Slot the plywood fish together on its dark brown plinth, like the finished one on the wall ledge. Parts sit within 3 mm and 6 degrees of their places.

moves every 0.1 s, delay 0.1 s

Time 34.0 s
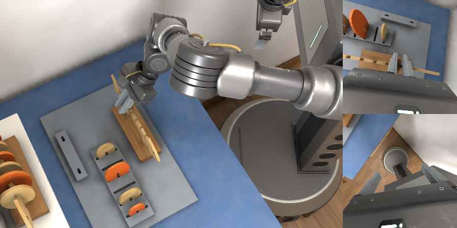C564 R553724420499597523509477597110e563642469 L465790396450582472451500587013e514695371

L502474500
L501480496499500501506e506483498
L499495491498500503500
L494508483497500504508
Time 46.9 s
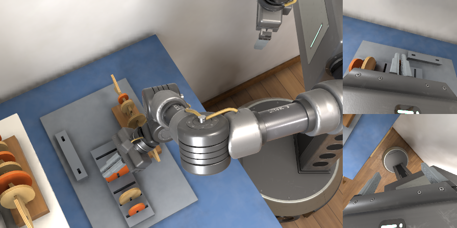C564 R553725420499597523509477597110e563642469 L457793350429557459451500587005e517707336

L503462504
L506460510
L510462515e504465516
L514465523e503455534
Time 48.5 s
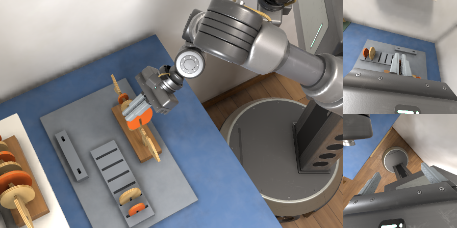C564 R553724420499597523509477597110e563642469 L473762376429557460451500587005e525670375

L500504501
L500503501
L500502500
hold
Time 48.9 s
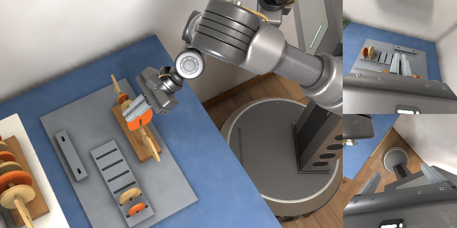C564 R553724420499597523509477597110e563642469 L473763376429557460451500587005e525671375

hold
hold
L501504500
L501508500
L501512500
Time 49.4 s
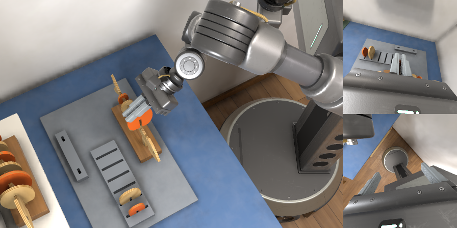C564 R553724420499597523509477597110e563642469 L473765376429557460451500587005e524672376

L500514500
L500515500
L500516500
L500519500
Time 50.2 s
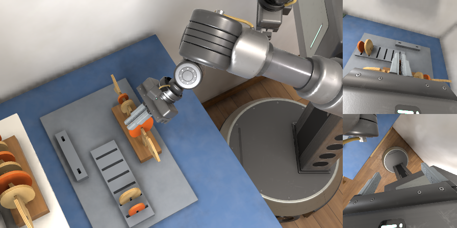C564 R553724420499597523509477597110e563642469 L473778376429557460451500587005e518685379

L501514500e496511506
L500507500
hold
hold
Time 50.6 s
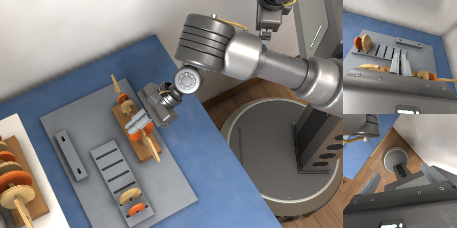C564 R553724420499597523509477597110e563642469 L473782376428557460451500587005e517688381

hold
hold
L500502500500500500510
L500502500500500500508
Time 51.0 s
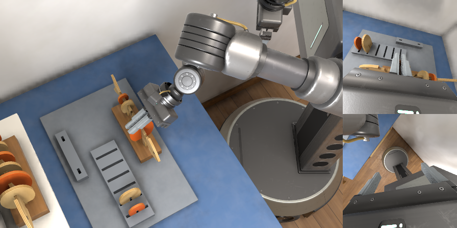C564 R553724420499597523509477597110e563642469 L473782376429557460451500587005e517688381

hold
hold
L501496500
L502489501
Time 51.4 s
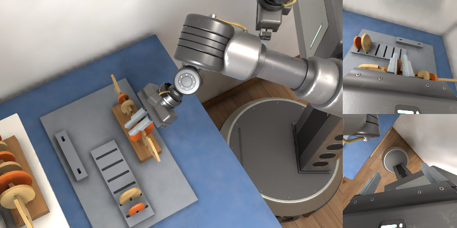C564 R553724420499597523509477597110e563642469 L473783376429557460451500587013e517688381

L503479501
L504470501
L505475496500500500505
L505493490
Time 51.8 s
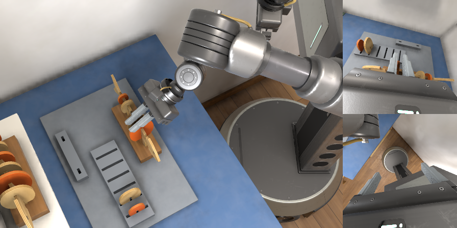C564 R553724420499597523509477597110e563642469 L474775376428557460451500587013e520680379

L503507481500500500509
L500509472
L497509462500500500503
L496513454
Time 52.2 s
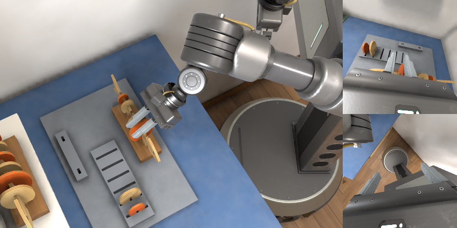C564 R553724420499597523509477597110e563642469 L475776368428557460451500587025e519681370

L496519450500500500503e496521440
L496521450e499526434
L496521453e504526435
L495518459e508524443
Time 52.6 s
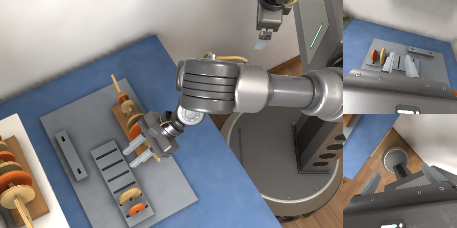C564 R553724420499597523509477597110e563642469 L474783350429557460451500587028e519690347

L497515467500500500500e511523446
L498511475e512523453
L499508483e511519464
L498505489e509514474
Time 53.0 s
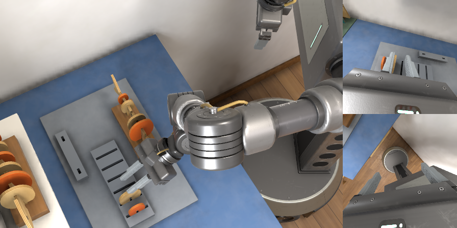C564 R553724420499597523509477597110e563642469 L472788338429557460451500587028e523698329

L499502494e506509484
hold
hold
hold
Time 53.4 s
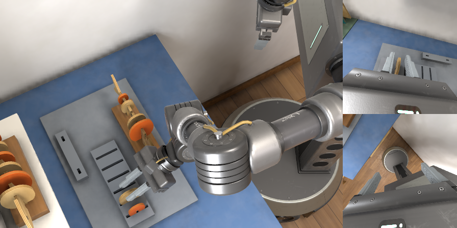C564 R553724420499597523509477597110e563642469 L472789335429557460451500587028e524700325

hold
hold
L499503500500500500497e500504498
L497505499e501510494
L495509499e501515492
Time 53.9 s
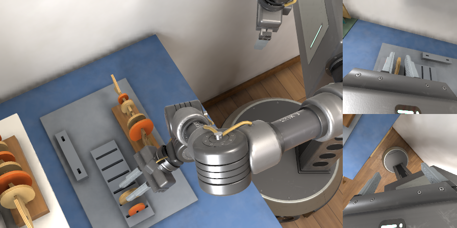C564 R553724420499597523509477597110e563642469 L472790335429557460451500587025e524702324

L494511498500500500497e502517490
L493512498e502517491
L493512498e503515491
L494510499e502515492
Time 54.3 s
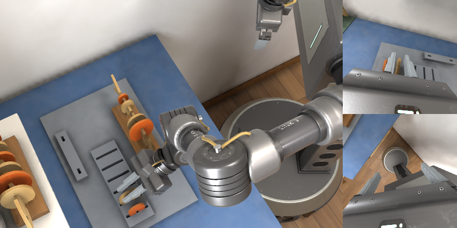C564 R553725420499597523509477597110e563642469 L469795334429557460451500587022e525708321

L496507499e502512493
Le502508495
hold
hold
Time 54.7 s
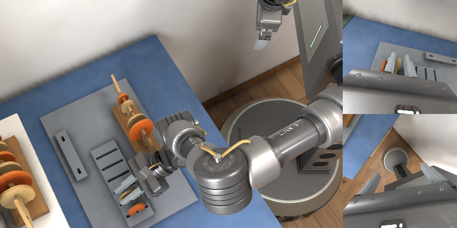C564 R553725420499597523509477597110e563642469 L468797334429557460451500587022e526711319

L500499501500500500478
hold
hold
hold
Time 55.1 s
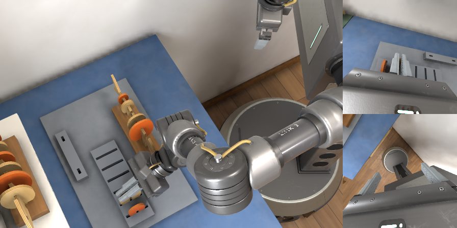C564 R553724420499597523509477597110e563642469 L468796334429557460451500587005e526711319

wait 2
L500492500
L500483500
L500470502
L502462505
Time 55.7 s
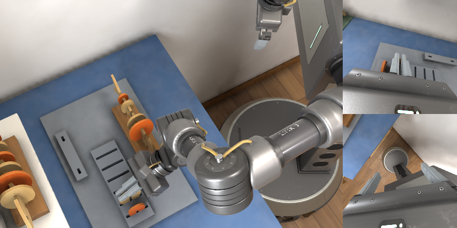C564 R553725420499597523509477597110e563642469 L468793334429557460451500587005e527708318

L504458511e500466512
L505459518e496456526
L507462526e492448543
L509462533e494444553
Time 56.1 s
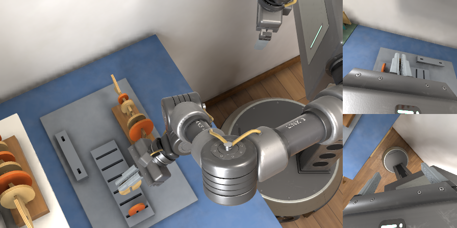C564 R553724420499597524509477597110e563642469 L469778339428557460451500587005e526692326

L511462539e497446561
L512464542e502449565
L513472544e504457567
L513482543e505467567
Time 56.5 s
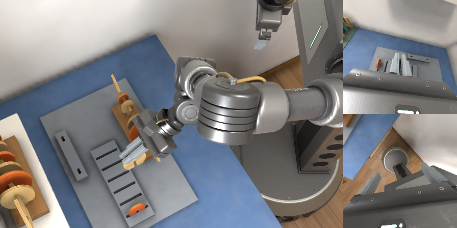C564 R553724420499597523509477597110e563642469 L473764353428557460451500587005e526673350

L511496538e501484557
L509504532e498496546
L506507523e497501534
L504505516e500500527
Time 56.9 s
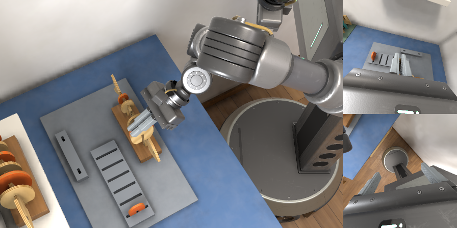C564 R553724420499597523509477597110e563642469 L478762368429557459451500587005e526669369

L502504509e501498520
L502505505e501500514
L501506501e500502508
L500506500
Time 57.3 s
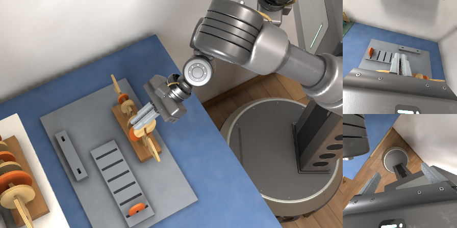C564 R553724420499597523509477597110e563642469 L478764371429557460451500587005e526669375

L500505500
L500504500
hold
L500502500
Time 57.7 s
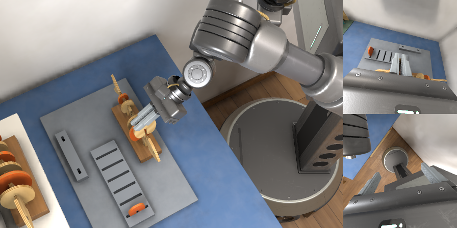C564 R553724420499597523509477597110e563642469 L478766371429557460451500587005e525670376

hold
hold
hold
L501504500500499500500
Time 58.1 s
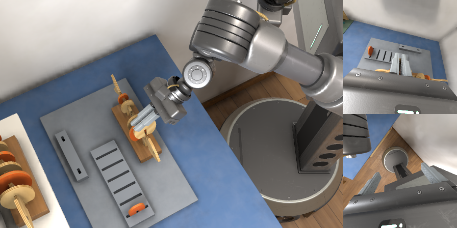C564 R553724420499597523509477597110e563642469 L478766371429557460451500587005e525671376

L501508500500498500500
L500513500
L500516500
L500518500
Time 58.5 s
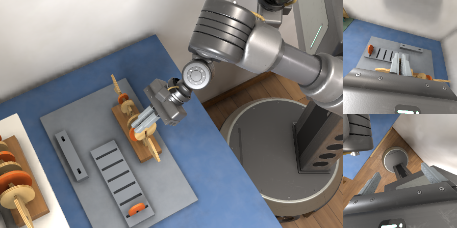C564 R553724420499597523509477597110e563642469 L478770371430557458449500586005e523675378

L500519500
L500523500
L500527500
L501525500e488527503
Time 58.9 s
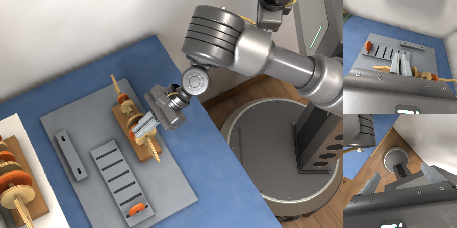C564 R553724420499597523509477597110e563642469 L478779371430557458449500586005e519683380

L500518500e491521500
L501509500e495512498
hold
hold
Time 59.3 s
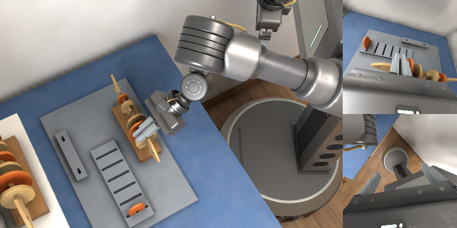C564 R553724420499597523509477597110e563642469 L479783371429557458449500586005e517688380

hold
L499502500
L499502500500500500510
L500502500500500500508
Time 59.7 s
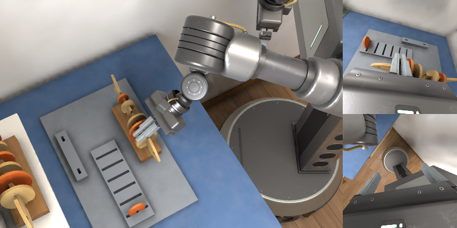C564 R553724420499597523509477597110e563642469 L479784371429557458449500586007e516688380

hold
hold
L501495500
L502489501
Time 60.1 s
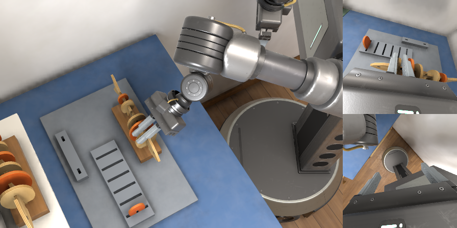C564 R553724420499597523509477597110e563642469 L479784371429557458449500586013e516689380

L502484500
L503482499
L504488493501500500505
L504499486501500499500
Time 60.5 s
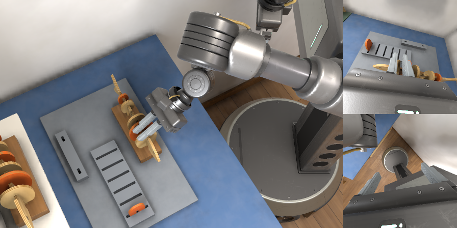C564 R553724420499597523509477597110e563642469 L480778370429557459450500586013e519683378

L503509476501500498509
L501511468501500498500e496509461
L499513459501500498504e497513444
L498517453501501498500e500519428
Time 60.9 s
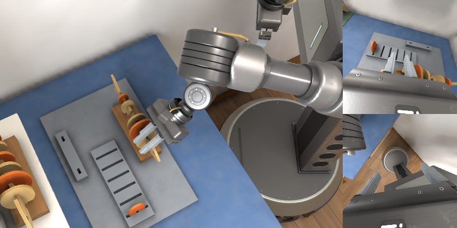C564 R553725420499597523509477597110e563642469 L480781359431559459450500586026e517686364

L497521450502501498500e506521421
L497523450502501498500e513523418
L497520454501501498503e521526418
L498518460501501498500e527532420
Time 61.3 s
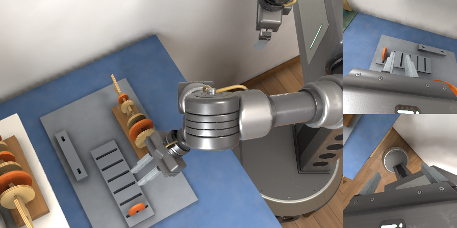C564 R553724420499597523509477597110e563642469 L479790340432562461451500587029e521694334

L498514466501500498500e530531430
L498510474e528527446
L499507482e523521462
L499504490e516515476
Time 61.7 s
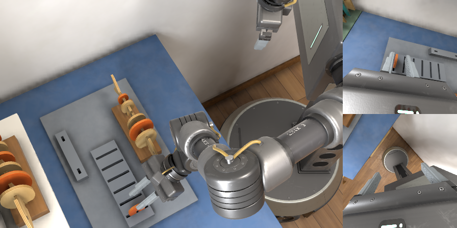C564 R553724420499597523509477597110e563642469 L478794329433564462450500587029e532705312

L500502495500501500500e510508486
Le504504494
L500500500
hold
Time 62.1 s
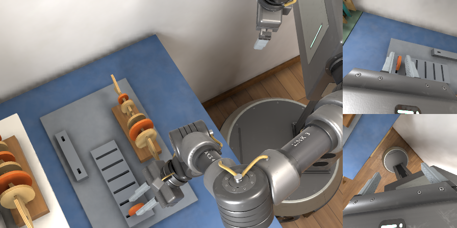C564 R553724420499597523509477597110e563642469 L478795328433564462451500587029e534707308

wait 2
L499502500500500500496e502505497
L497505500500500500492e501509497
L496509499e502514495
L494511498e502514495
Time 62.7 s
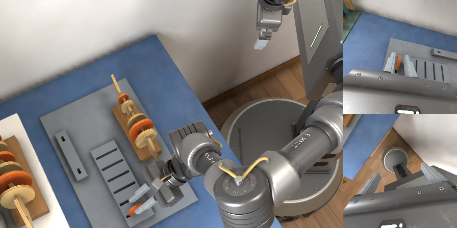C564 R553724420499597523509477597110e563642469 L478796328433564462451500587021e535710307

L494513498e502515495
L493512499e502516495
L495510500e503515495
L496507499500499500500e502513497
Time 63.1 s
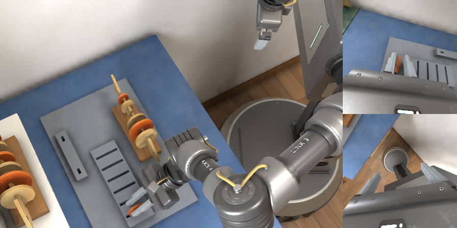C564 R553724420499597523509477597110e563642469 L475801327433564462451500587021e535716306

hold
hold
hold
L500500501500500500478
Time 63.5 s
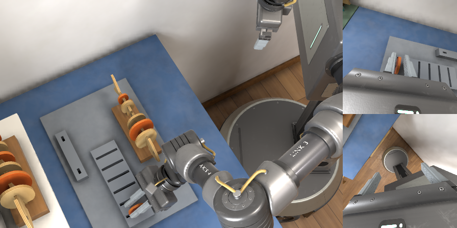C564 R553724420499597523509477597110e563642469 L474802327434564462450500587021e536718305

hold
hold
hold
hold
hold
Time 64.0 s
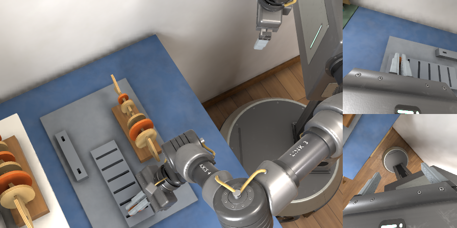C564 R553724420499597523509477597110e563642469 L474803327434564462450500587005e535718306

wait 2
L500491500
L500482501
L500472504
L500469510
L498466518500500500500e488473518
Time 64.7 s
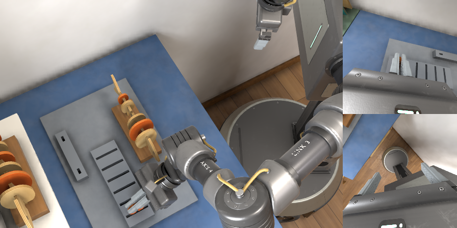C564 R553724420499597523509477597110e563642469 L474795328433564462450500587005e535713306

L497467526e481463531
L497467536e474450550
L497467543e474445563
L497466549e478445570
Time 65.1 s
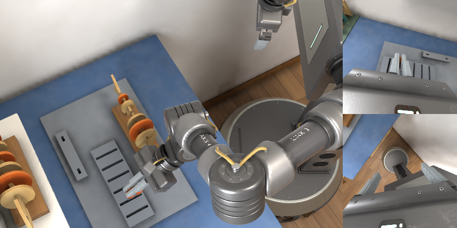C564 R553725420499597524509477597110e563642469 L473783338433564463451500587005e527696322

L497466551e486449570
L497467552500499500500e493453570
L496468552e499461564
L496469552e504465561
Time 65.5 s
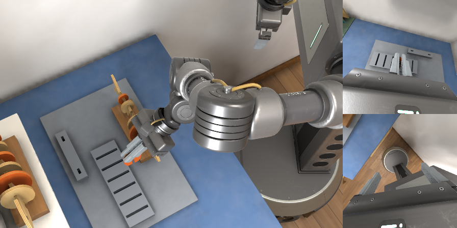C564 R553724420499597523509477597110e563642469 L472770357433564462450500587005e523678348

L496473552e506471558
L496489551e501487556
L497506548
L497515540
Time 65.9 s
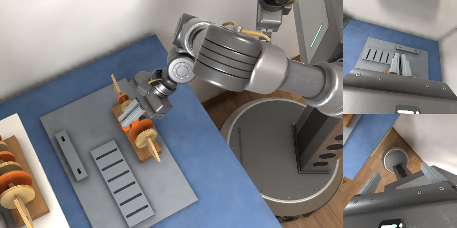C564 R554724420499597523509477597110e563642469 L471763377434564461450500586005e524673369

L497513531500500500500
L498513522
L499514515
L500512507
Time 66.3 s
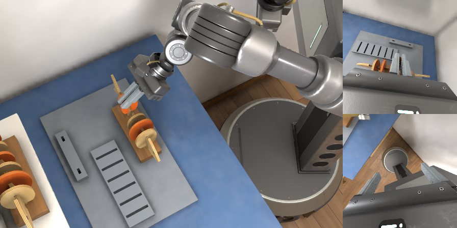C564 R553724420499597523509477597110e563642469 L469768388434564461449500586005e521678379

L500509503
L500506500
L500506500
L500505500
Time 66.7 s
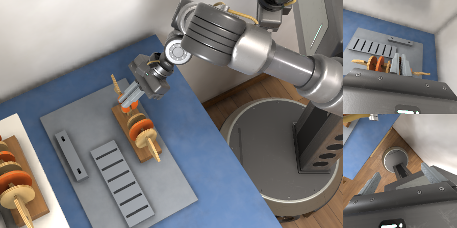C564 R553724420499597523509477597110e563642469 L469772390434564461450500586005e520680380

L500504500
L500503500
hold
hold
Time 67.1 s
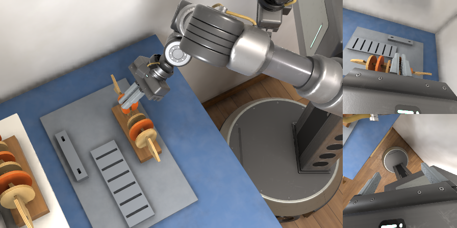C564 R553724420499597523509477597110e563642469 L469773390434564461450500586005e519681381

hold
L501500500
hold
L500500500
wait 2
L501503501
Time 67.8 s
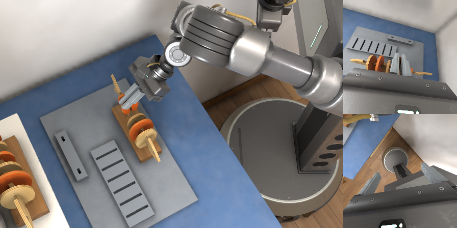C564 R553724420499597523509477597110e563642469 L469773390434564461450500586005e519681380

L502506502500501500500
L502511501
L501513501500501500500
L501516500
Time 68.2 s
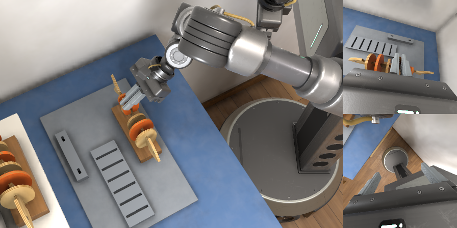C564 R553724420499597523509477597110e563642469 L470777390433564462450500587005e518684381

L500516500e496511506
L500518500
L500520500
L501518501
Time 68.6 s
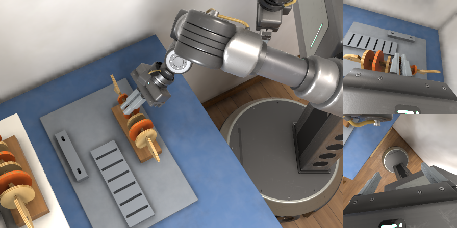C564 R553724420499597523509477597110e563642469 L470784390433564462450500587005e517689383

L501514500
L500507500
hold
hold
